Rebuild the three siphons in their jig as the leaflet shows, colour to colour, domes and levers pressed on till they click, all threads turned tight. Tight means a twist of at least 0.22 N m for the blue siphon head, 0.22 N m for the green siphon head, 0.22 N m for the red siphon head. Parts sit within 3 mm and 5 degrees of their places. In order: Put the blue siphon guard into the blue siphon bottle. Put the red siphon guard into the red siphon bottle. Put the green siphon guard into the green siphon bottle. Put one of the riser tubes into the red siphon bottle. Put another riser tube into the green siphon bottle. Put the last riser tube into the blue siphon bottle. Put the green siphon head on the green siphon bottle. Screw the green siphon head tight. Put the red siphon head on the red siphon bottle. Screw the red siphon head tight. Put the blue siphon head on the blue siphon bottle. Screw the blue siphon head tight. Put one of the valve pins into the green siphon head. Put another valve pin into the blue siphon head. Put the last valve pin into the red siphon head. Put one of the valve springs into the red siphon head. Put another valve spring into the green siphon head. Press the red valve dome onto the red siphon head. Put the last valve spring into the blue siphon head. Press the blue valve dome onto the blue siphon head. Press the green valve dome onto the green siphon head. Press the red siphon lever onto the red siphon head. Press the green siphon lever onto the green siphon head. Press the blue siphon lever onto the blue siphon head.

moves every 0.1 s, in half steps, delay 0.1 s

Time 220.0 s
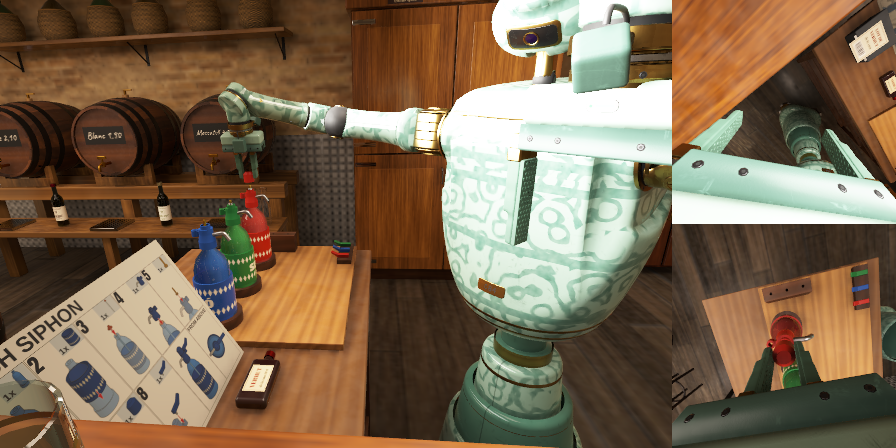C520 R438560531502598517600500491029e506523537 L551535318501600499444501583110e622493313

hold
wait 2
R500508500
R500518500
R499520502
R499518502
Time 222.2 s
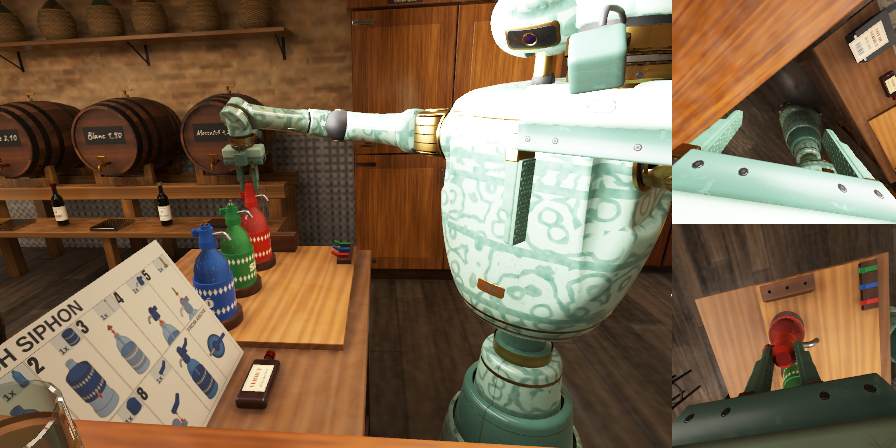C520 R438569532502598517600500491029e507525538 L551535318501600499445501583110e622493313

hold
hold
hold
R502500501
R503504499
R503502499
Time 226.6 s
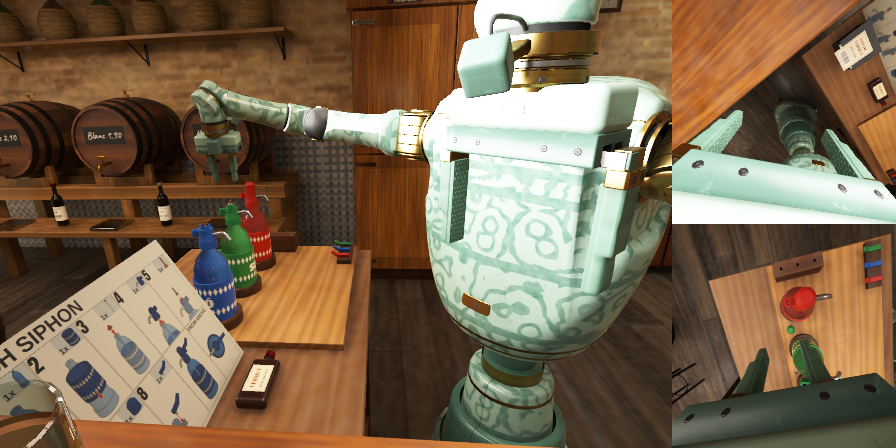C520 R424558516502598518600500491044e492522521 L537535320501600499444501583110e606489300

B506502500
hold
hold
hold
hold
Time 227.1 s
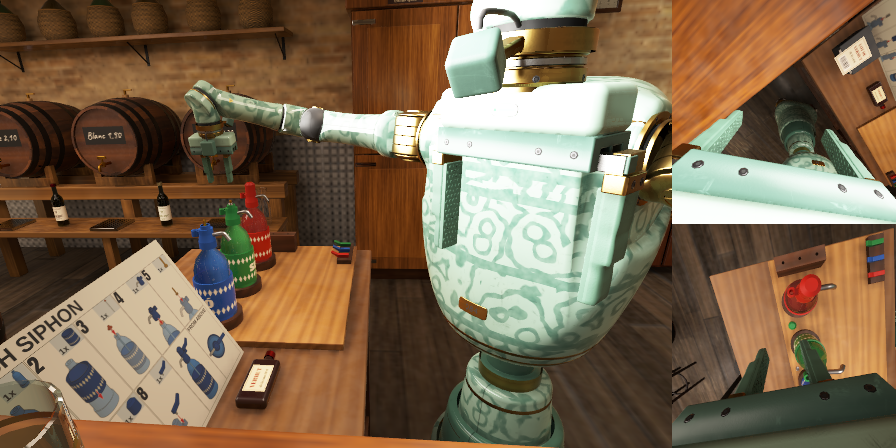C520 R422558513502598518600500491044e490522519 L535535318501600499444501583110e604489298

R499486497500498500500
R496474494498494499497
R488490481494482498500e490488486
R476520466492468497491e484494484
R461554453489452496500e477504475
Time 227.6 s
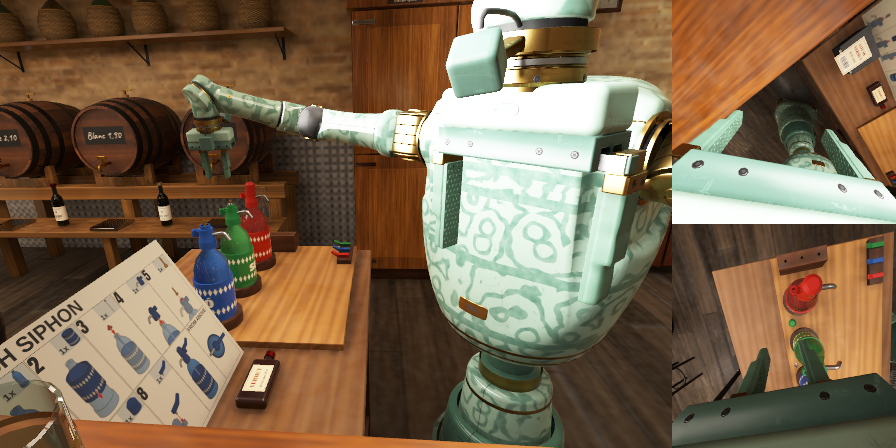C520 R421556511501599516600499497041e488521517 L535535318501600499444501583110e604488298

R453576439482438496500
R457586430480432495500
R467590425481430493496
R485590423482430492500
R498590421484430490497
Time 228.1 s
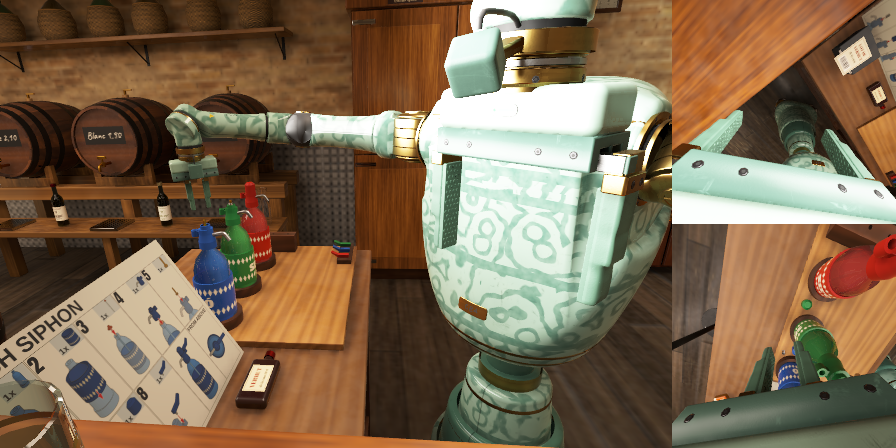C520 R411575496503600502587497549028e481525507 L535535318501600499444501583110e604489298

R513592420486430487500
R526592420488430485496
R531590428489438488500
R530590438491448488500
R523584459493466491500
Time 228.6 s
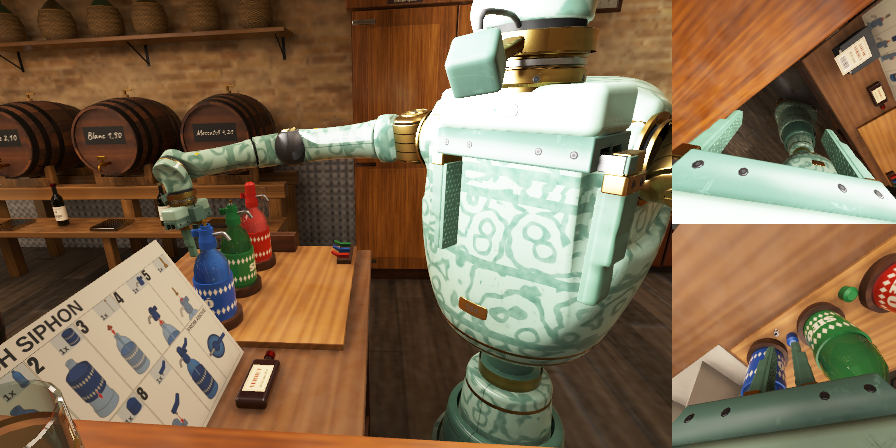C520 R415599475516599495542497591021e475534495 L535535317501600499444501583110e604489298

R517574476495482496500
R510554491498492499500
R505536498
R503516499
hold
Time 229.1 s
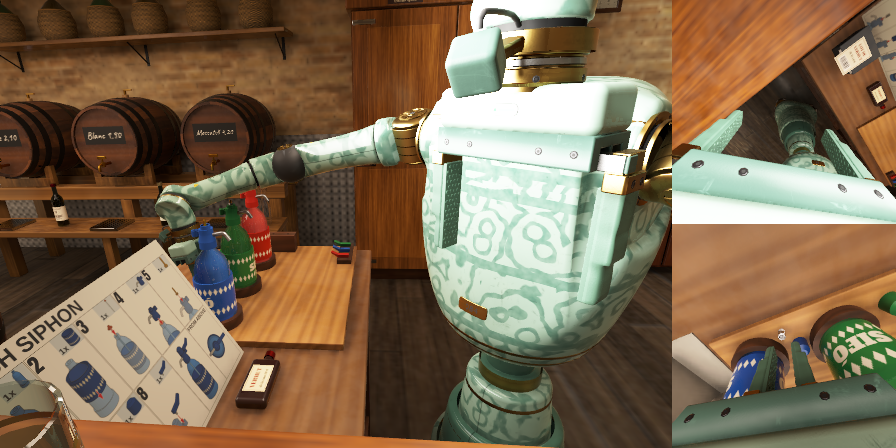C520 R419617469522597495525499597021e474543488 L535535318501600499444501583110e604489298

hold
hold
hold
R500500500
R500502500
R500518500
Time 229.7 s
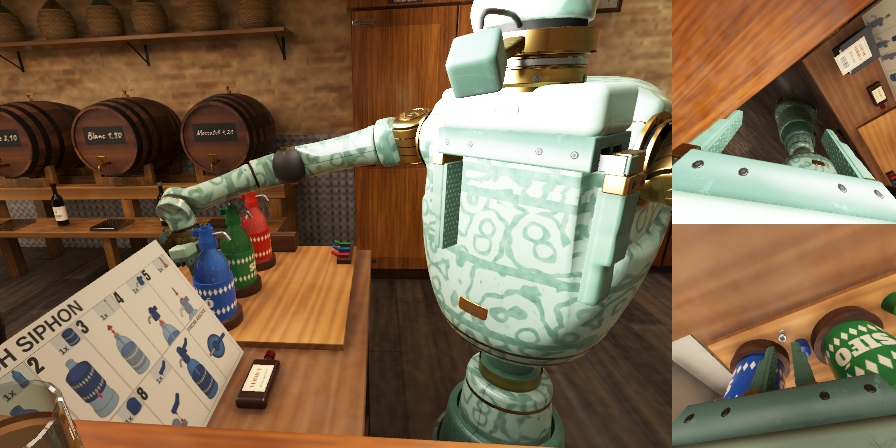C520 R419617469522598495525499597021e474543488 L535535317501600499444501583110e604489298

R501532498
R501536498
R502532501
R503518499
hold
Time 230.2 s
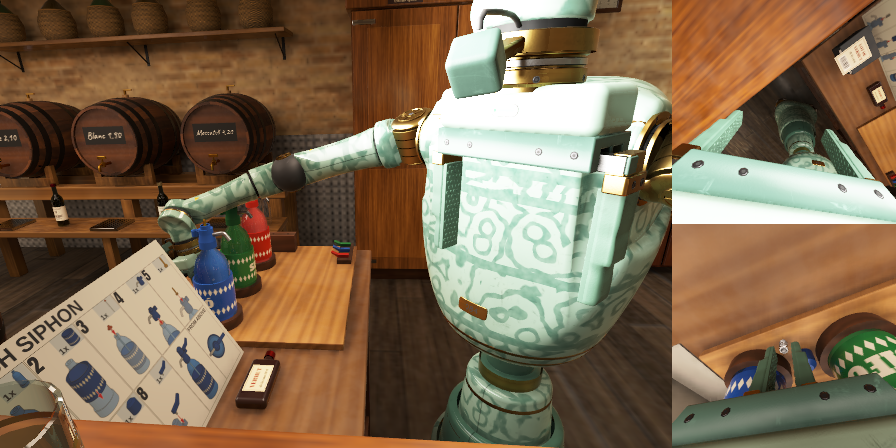C520 R419625469522597495525499597021e474547484 L535535317501600499444501583110e604489298

hold
hold
R499500502500500500479
hold
hold
R503502499
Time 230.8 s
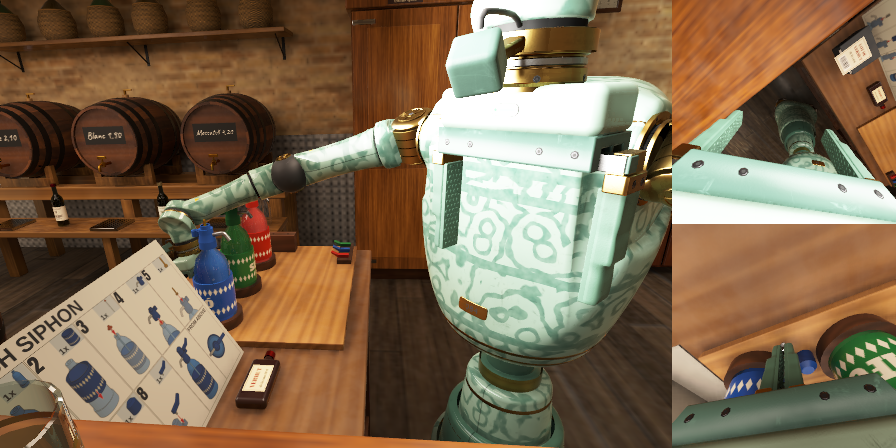C520 R419625469521598495525499597000e474547483 L535535317501600499444501583110e604489298

hold
hold
hold
R500500500500500500521
hold
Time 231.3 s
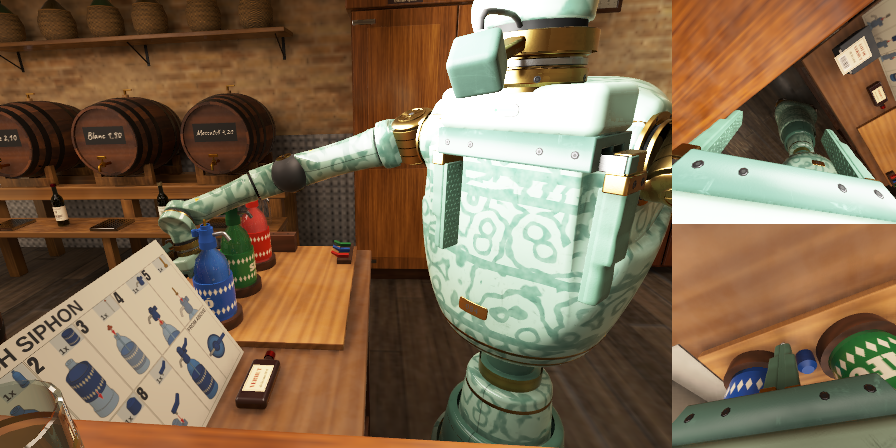C520 R419625469522598495525499597000e474547483 L535535317501600499444501583110e604489298

hold
R502500501
hold
hold
hold
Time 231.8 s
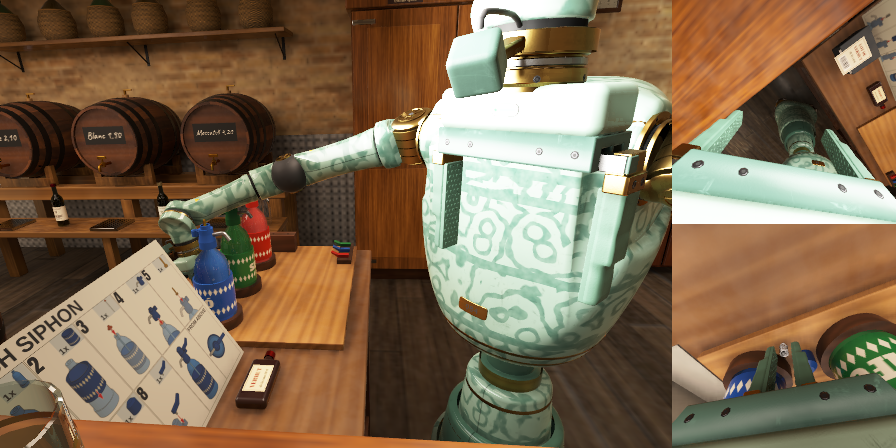C520 R419625469522598495525499597021e474548483 L535535318501600499444501583110e604489298

R497478501
R496460501500502500503
R497458501501510498500
R499470502501520498504
R499484502501532498500
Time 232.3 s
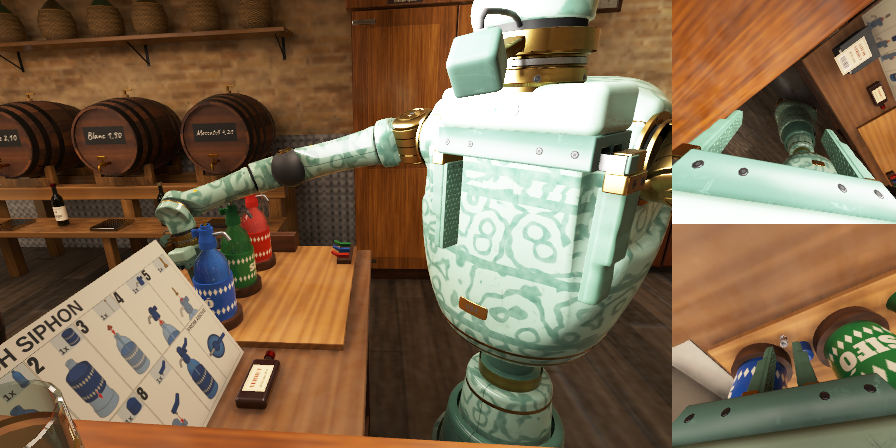C520 R418619469522597495529499596028e474544486 L535535318501600499444501583110e604489298

R499496502501538496500
R499500502501530496500
R500500500501520498500
R502500501501510498500
R502500501500504500503
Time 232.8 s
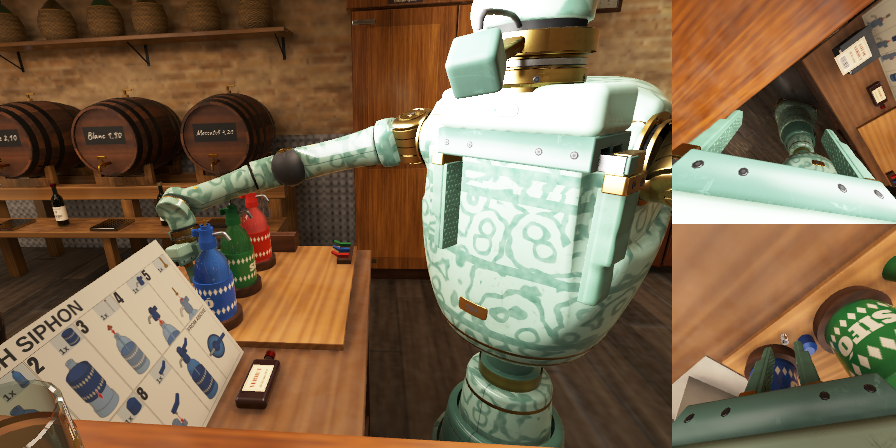C520 R418618469522597490552497585028e474544487 L535535317501600499444501583110e604489298

hold
hold
hold
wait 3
Re495488496
hold
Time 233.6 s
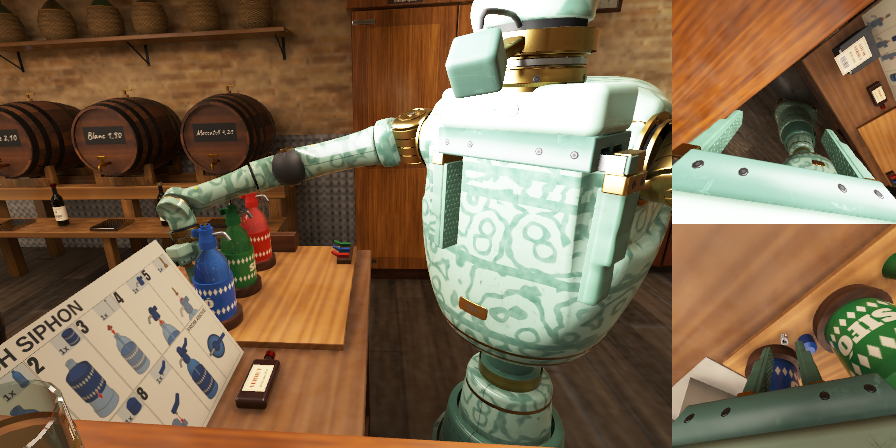C520 R418618469522597490553497585031e474544487 L535535318501600499444501583110e604489298

Re493480495
Re492478493
hold
R500498500e494482492
Re493478489
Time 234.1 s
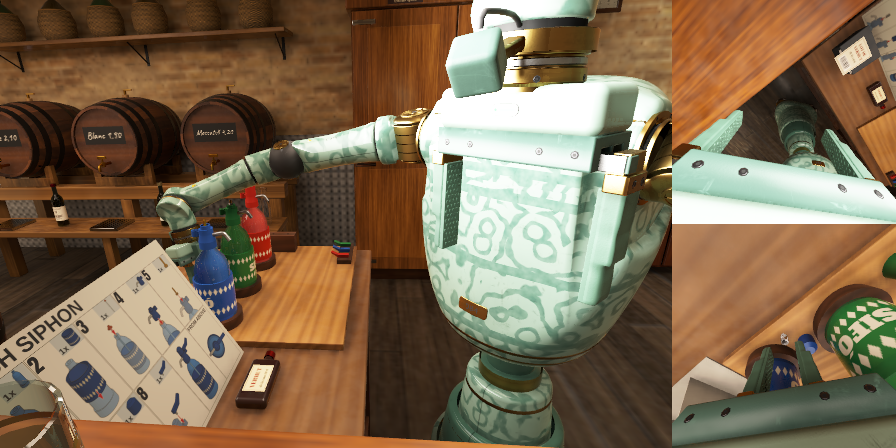C520 R418618469522597490553497585031e473540486 L535535317501600499444501583110e604489298

Re494478487
hold
Re495484485
hold
Re495484483
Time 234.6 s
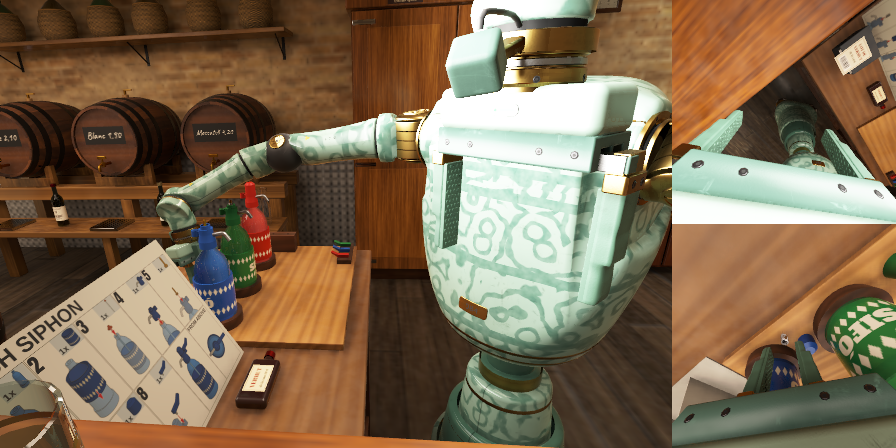C520 R418618469522597490553497585031e472535483 L535535318501600499444501583110e604489298

hold
hold
hold
R507518498
R511536498
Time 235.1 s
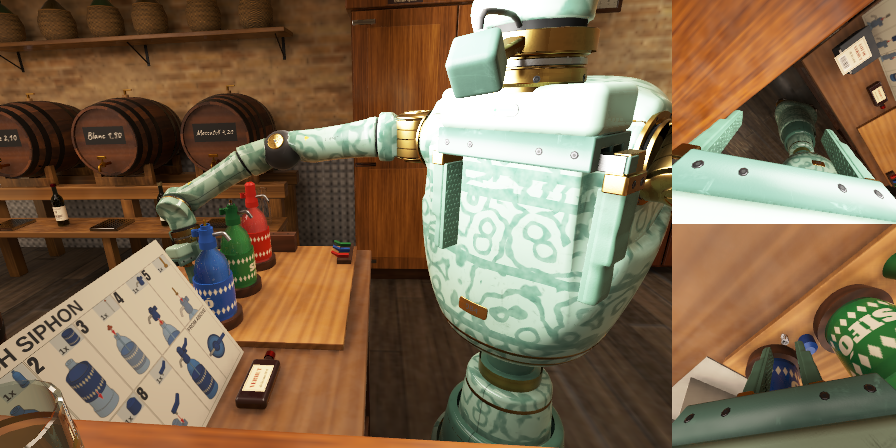C520 R418618469522597490553497585031e471533481 L535535318501600499444501583110e604489298

R510542497e503532497
R507534498502500501500e501532498
R504520499
hold
hold
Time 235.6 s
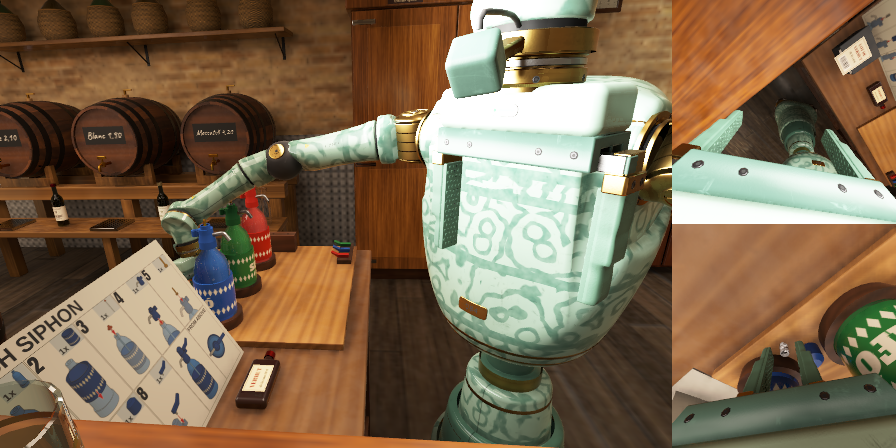C520 R420626468522597491553496585031e472539480 L535535318501600499444501583110e604489298

hold
R500498500500500500469
hold
hold
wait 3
R499478502
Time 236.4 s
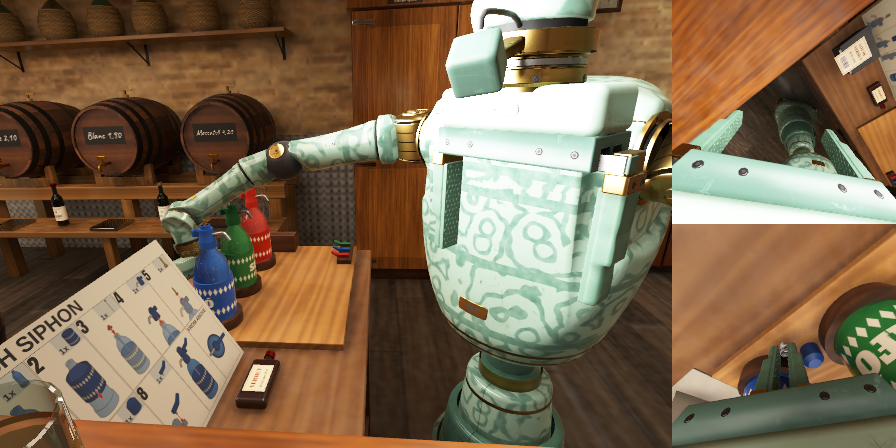C520 R420626468522597491553496585012e472539480 L535535318501600499444501583110e604489298

R495452502e500472523
R492422506e501460532
R492400506e504452537
R490384505e505452534
R490380505
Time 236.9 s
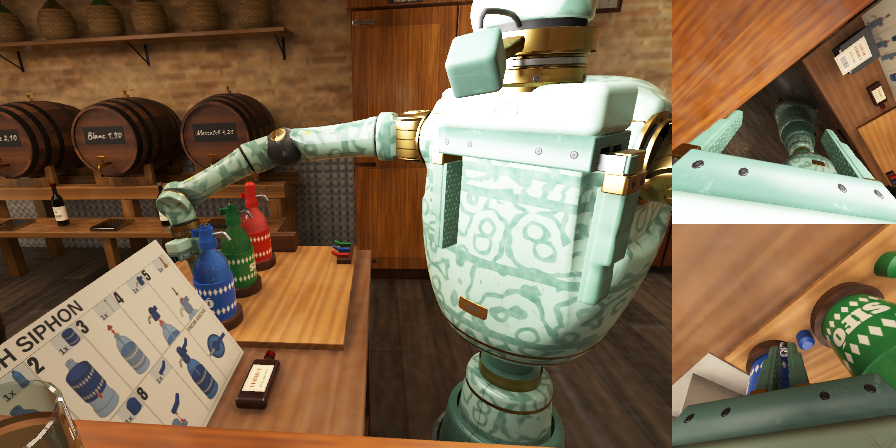C520 R418611469521597491553496585012e472531487 L535535318501600499444501583110e604489298

R494380500499498497500
R501384492499494497500
R511390481501490498500
R521394469500484500500
R534400457498480499500
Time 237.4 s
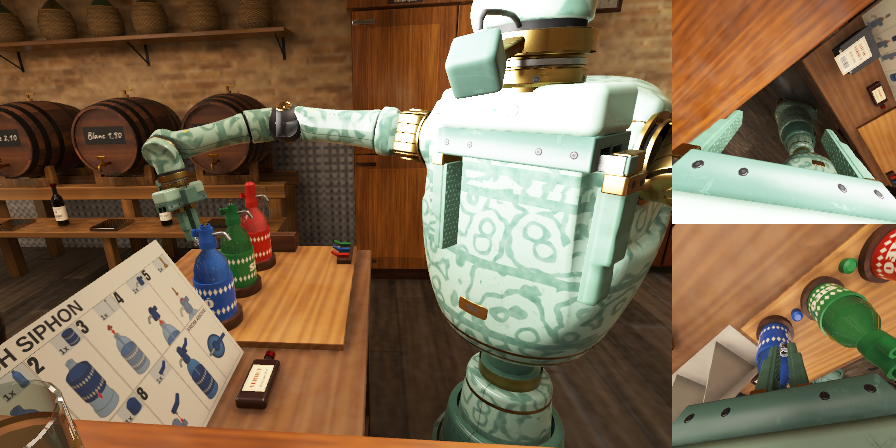C520 R417581468522597491550496587012e474517491 L535535318501600499444501583110e604489298

R542408447496476499500
R543420443498476499500
R541432449498478499500
R533460461498482499500
R522488474498488499500
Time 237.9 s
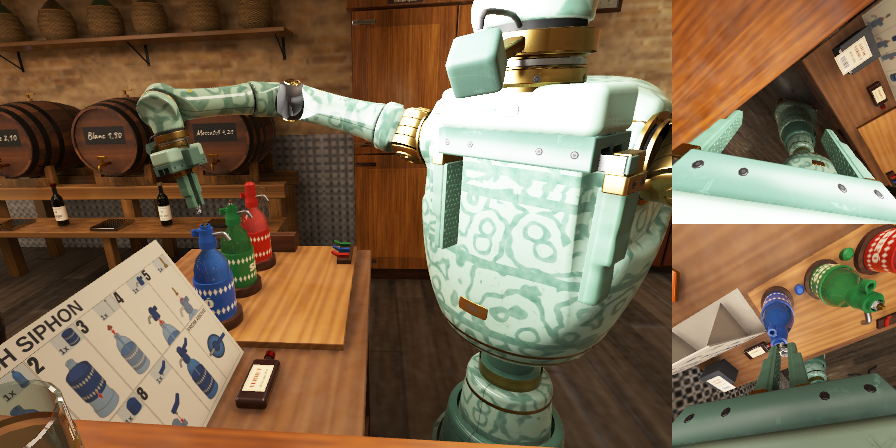C520 R426558455522597494532498595012e477505493 L535535317501600499444501583110e604489298

R511512487499494497500
R504520495
R503514499
hold
hold
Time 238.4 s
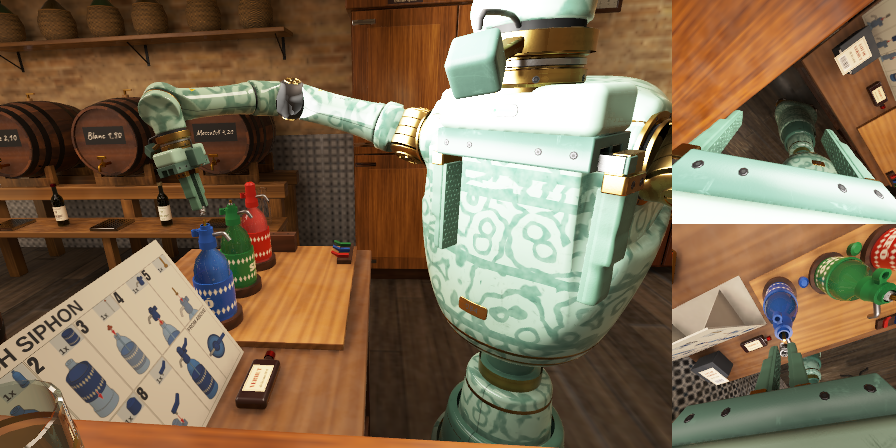C520 R429560451524597495527499596012e477505493 L535535318501600499444501583110e604489298

hold
R500500500
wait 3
R502506501
R502512501
R501514503
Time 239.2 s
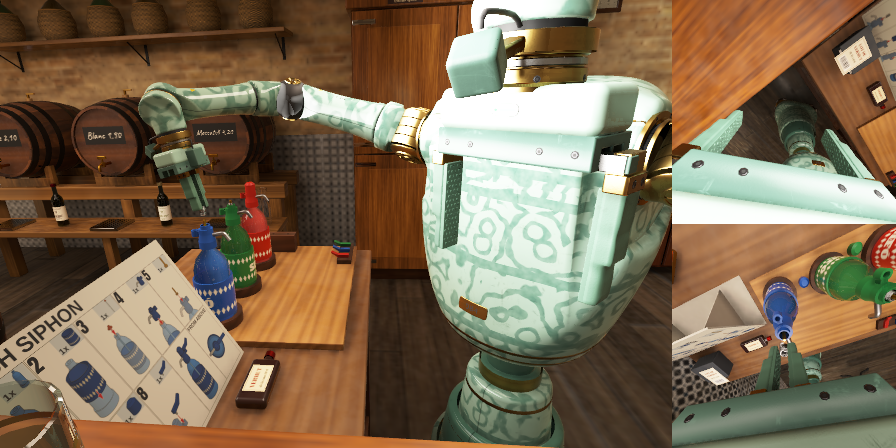C520 R429560451524597495527499596012e477505493 L535535317501600499444501583110e604489298

R501510503
R502508501
R502508501
hold
hold
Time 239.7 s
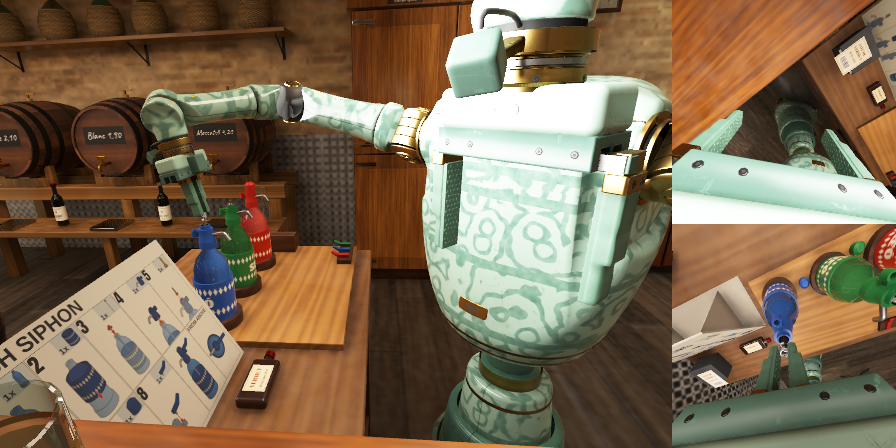C520 R429563451524597495527499596012e477506494 L535535318501600499444501583110e604489298

hold
hold
hold
hold
hold
R503508499
